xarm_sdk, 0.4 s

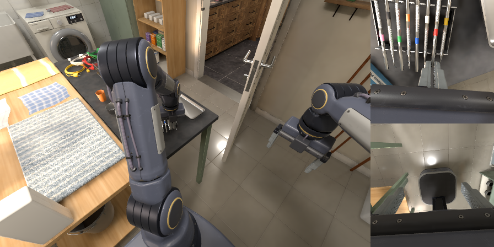R 445 36 1057, 0 0 -100, 0 -100 0, 110. L 347 480 900, 0 0 -100, 86 -51 0, 5. Camera 27 59 1514, 46 48 -75, 72 -69 0
right.set_servo_cartesian([444.7, 35.7, 1057.2, 179.9, 0.1, 0.0])
right.set_gripper_position(850)
left.set_servo_cartesian([347.0, 479.7, 899.8, 180.0, 0.1, 59.4])
left.set_gripper_position(36)

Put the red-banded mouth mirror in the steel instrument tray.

right.set_servo_cartesian([444.6, 35.3, 1057.2, 180.0, 0.1, 0.0])
left.set_servo_cartesian([347.7, 480.5, 937.6, 179.9, -0.1, 59.4])
left.set_gripper_position(3)
